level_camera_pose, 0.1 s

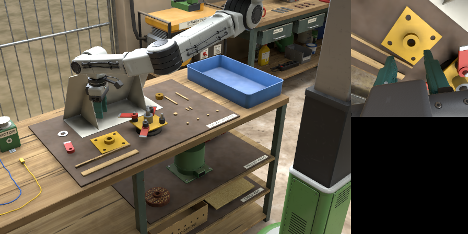R -298 748 1339, 0 100 0, 14 0 99, 44. Base. Camera 903, 0 50 87, 100 1 0
R426687585500600500514500599044 B500500500

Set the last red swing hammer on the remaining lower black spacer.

R425687585 B496542500
